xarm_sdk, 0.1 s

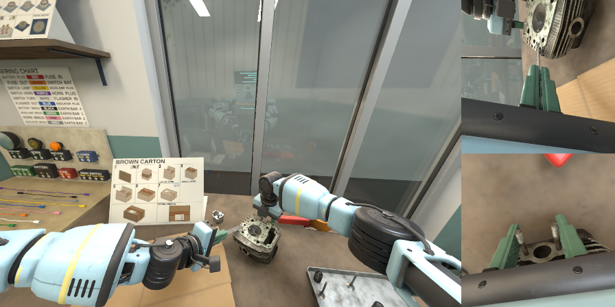R 664 -220 39, 1 1 -100, -74 -68 -2, 47. L 559 -31 132, 60 -66 -45, -30 34 -89, 1. Base. Head -7 23. Camera 204 -11 569, 91 -12 -39, -13 -99 0
right.set_servo_cartesian([664.0, -220.1, 38.8, -179.1, 0.2, -47.4])
right.set_gripper_position(361)
left.set_servo_cartesian([559.3, -31.1, 132.0, -116.9, 0.2, -137.7])
left.set_gripper_position(9)
base.move(0.0, 0.0, 0.0)
head.move(-7.4, 23.1)

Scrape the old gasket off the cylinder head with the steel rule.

right.set_servo_cartesian([664.2, -221.1, 38.7, -179.2, 0.1, -47.5])
right.set_gripper_position(283)
left.set_servo_cartesian([546.6, -17.0, 145.1, -120.3, 0.0, -137.9])
left.set_gripper_position(0)
head.move(-7.3, 23.1)
